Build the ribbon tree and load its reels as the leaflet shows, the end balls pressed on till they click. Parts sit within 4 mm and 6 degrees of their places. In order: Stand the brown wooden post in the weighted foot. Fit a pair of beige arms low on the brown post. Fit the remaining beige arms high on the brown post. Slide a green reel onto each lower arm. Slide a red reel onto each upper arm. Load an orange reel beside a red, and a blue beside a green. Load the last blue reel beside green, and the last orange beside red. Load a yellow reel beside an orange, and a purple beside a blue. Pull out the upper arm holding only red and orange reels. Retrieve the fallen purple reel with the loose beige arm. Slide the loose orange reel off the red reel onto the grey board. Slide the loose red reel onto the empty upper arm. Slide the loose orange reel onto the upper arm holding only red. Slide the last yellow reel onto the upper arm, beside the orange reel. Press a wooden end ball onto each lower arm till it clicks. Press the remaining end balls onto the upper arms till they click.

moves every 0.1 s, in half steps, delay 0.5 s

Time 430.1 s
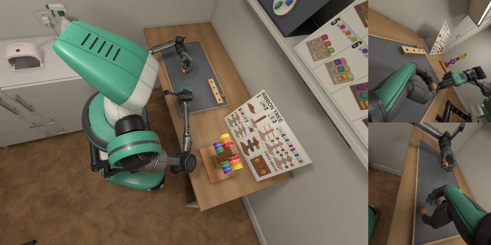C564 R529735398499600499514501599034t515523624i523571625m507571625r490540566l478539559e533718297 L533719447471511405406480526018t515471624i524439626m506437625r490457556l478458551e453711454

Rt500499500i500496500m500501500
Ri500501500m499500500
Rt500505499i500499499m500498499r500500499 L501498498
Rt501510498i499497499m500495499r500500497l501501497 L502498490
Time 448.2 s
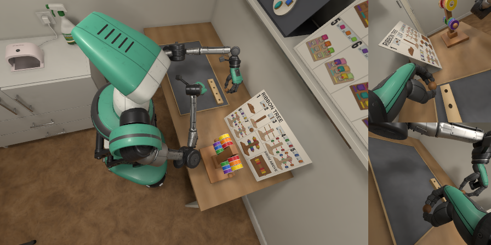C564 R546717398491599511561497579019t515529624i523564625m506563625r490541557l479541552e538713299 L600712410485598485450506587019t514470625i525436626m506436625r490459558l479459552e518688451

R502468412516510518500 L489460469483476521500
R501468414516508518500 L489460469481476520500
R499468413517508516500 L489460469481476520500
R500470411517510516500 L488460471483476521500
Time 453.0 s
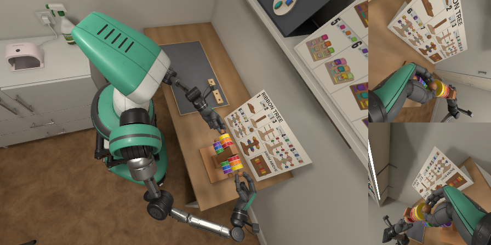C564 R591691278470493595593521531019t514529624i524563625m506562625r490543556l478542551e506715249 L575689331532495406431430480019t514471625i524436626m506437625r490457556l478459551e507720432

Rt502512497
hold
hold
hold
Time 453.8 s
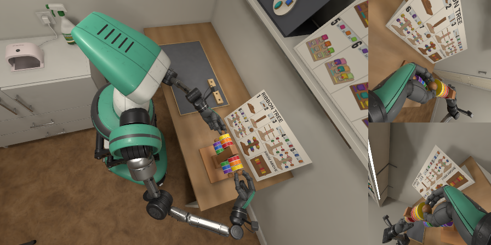C564 R591691279470493595593521531019t514529624i524563625m506562625r490543556l478542551e506715249 L575689329532495406431430480019t514471625i524436626m506437625r490457556l478459551e507720431

R497498507 L502498494i497512496
R497498507 L502498494498502499500
R497500507500498500500 L501500492
R497500507 L500500494t504482495m500505498
Lt504480494i498513496m500506498
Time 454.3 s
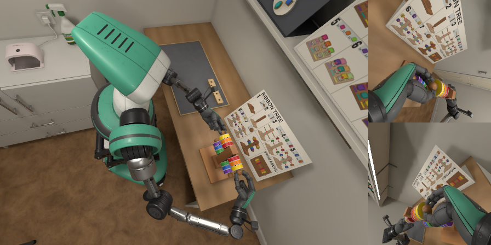C564 R591691279470493595593521531018t514529624i523563625m506562624r490543556l478542551e505716249 L575689329532495405431430481019t515470625i525436626m506437625r490457556l478459551e508720431

Lt504478492i498514495m500507497
Lt504478493
Lm500506498
hold
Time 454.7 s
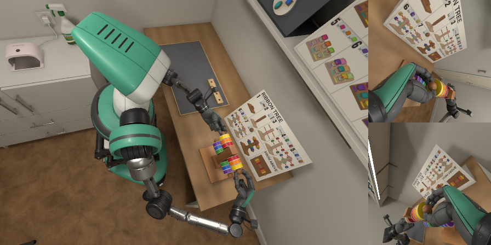C564 R590691280470493595593521531018t515529624i523563625m506562624r490543556l478542551e505716249 L576689328531494405431430482019t514471625i524437626m506437625r490457556l478459551e508720430

hold
R496498505499500502500t500510498i500496499m500495499 Lt502489497i499507498m500503499
Rt499500500i500499500m500499500 L500498496501500498500t500501500i500501500m500501500
Rt500499500i500501500m500501500 Li500499500m500499500
R498500504t500499500i500502500m500502500 L499500497t500501500i500498500m500498500
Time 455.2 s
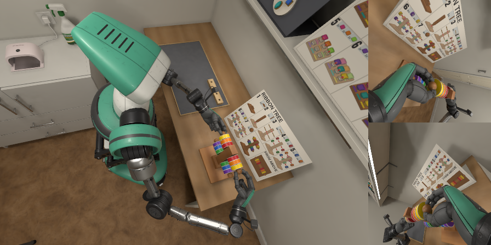C564 R590691280469493595593521531018t515529624i523563625m506562624r490543556l478542551e505716249 L576689328531494405431430482018t515470625i524437626m506438624r490457556l478459551e508720430

Rt501499500i500503500m500502500 Lt500501500i500498500m500497500
Rt500498500i500503500m500503500 Lt500502500i500497500m500497500
R501500498t500495499i500505500m500507500r500500503l500500502 L498498504t500506499i499494499m500493500r500500503l500500502
R503500493t500496500r500499504l500499503 L496498509t500505500r500501504l500501503
R506500481r500498507l501498506 L493498521t500503500i500497500m500496501r500502507l501502506
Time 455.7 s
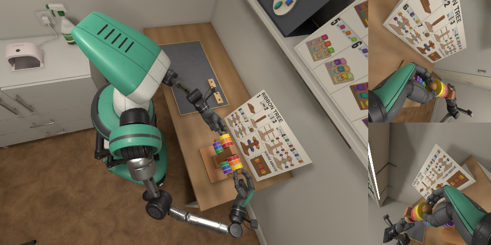C564 R590690281470493595593521531021t514527624i523564625m506562625r490543556l478542551e505716249 L575689328531494405430431482022t515473625i524436626m506437624r490457556l478459551e508720430

R509500467t501498500i500503500m501503500 L490494535t500502500i500498500m500498501
R512496446t501498500i500504500m501503500r500500503l500500503 L487472542t500502500i500498500m500498500r500500503l500500503e495484537
R511488433t500498500m500503500r500500502l500500502 L486446544m500498500r500500502l500500502e510474534
R498468436t500496500i500504500m500504500r500500502 L491426533t500504500i500496500m500496500r500500502e525468519
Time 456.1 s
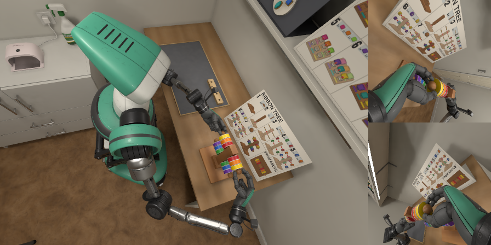C564 R590691281469493595592521531028t514525624i524568625m506567625r490543556l478542551e505716249 L575689328531494405430431482028t515475625i524431626m506432625r490457556l478459552e508720430

R487452449 L494422519t500502500i500498500m500498500
R485454463t500495500i500504500m500505500r500500502l500500501 L495434511t501505500i500495500m500495500r500501502l500500501
R488468478 L497456507
R493484491 L500478504
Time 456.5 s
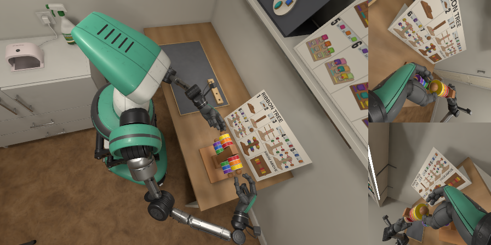C564 R592691273469493595592522531036t515521624i524572625m506572625r490541563l479540557e508713248 L573687334531494405430431482037t515479624i524427625m506428625r490459563l479460557e506719436

hold
Lt500501500
hold
hold
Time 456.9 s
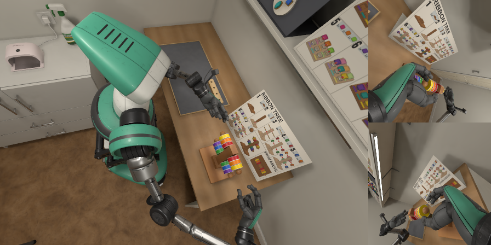C564 R591683262470493595593522531045t515517624i524577625m506577625r490541565l478540559e510706244 L572671340531494405430431482044t515482624i524424625m506424625r490460565l479461559e512713437

hold
hold
hold
hold
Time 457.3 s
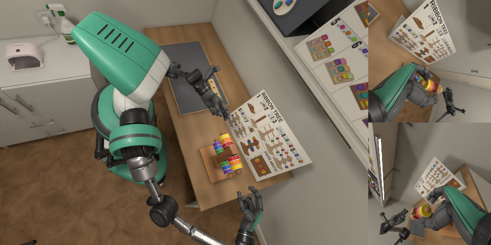C564 R590681260469493595592522531049t515515624i524578625m506579625r490541566l478540559e510705243 L572669340531494405430430482049t515485624i524421625m506421625r490460566l478461559e513712437

hold
hold
hold
hold
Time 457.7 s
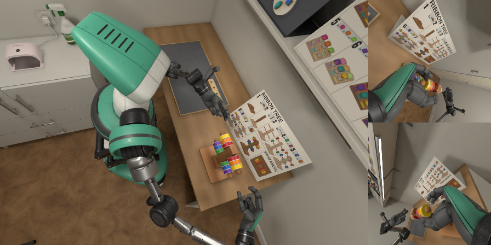C564 R590681260469493595592522531049t515515624i524578625m506579625r490541566l478540559e510705243 L572669340531494405430431482050t515486624i524421625m506421625r490460566l478461559e513712437

hold
hold
hold
hold
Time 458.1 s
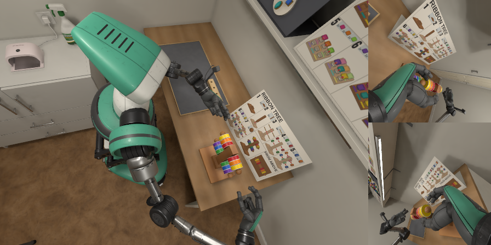C564 R590681260469493595592522531049t515515624i524578625m506579625r490541566l478540559e510705243 L572669340531494405430431482050t515486624i524421625m506421625r490460566l478461559e513712437

done
